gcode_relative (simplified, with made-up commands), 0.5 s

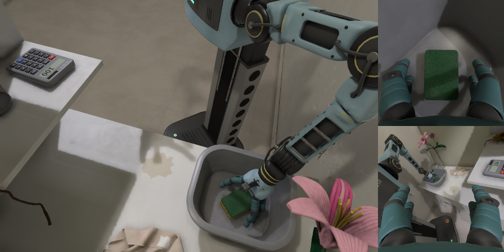R 346 -114 439, 2 92 -39, 92 -17 -34, 112, tips 19 -66 131, 19 66 131, -19 66 131, -19 -66 131. L 239 499 35, 48 0 -88, 0 -100 0, 112, tips 19 66 131, 19 -66 131, -19 -65 131, -19 66 131. Camera 521 614 749, -32 -49 -81, -88 48 6

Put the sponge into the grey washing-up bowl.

T2 G91 G1 X-1.0 Y0.3 Z13.1
